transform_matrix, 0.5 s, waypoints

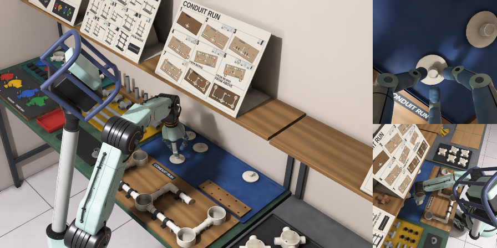R 423 332 59, 16 7 -98, 62 -79 4, 27, tips 0 -22 147, 18 10 147, -19 11 147. Base. Camera -88 -1115 1294, 29 76 -58, 93 -36 0
matrix: 0.772 0.616 0.159 0.423 0.613 -0.787 0.069 0.332 0.168 0.045 -0.985 0.059; gripper: 0.027; thumb: 0.000 -0.022 0.147; index: 0.018 0.010 0.147; middle: -0.019 0.011 0.147
base: 0.000 0.000 0.000

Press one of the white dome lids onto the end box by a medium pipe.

matrix: 0.785 0.619 0.009 0.424 0.619 -0.785 0.007 0.331 0.012 0.000 -1.000 0.043; index: 0.019 0.011 0.147; middle: -0.020 0.011 0.147
